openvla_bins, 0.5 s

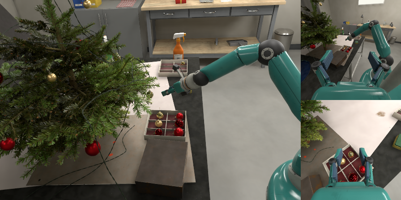R 91 -45 1227, -57 22 79, 69 -40 61, 48. L 342 105 481, -28 -48 83, 96 -19 21, 96. Camera 1690, -8 -81 -58

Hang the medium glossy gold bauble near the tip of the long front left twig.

97 164 188 148 167 166 129 128 128 128 128 128 128 255
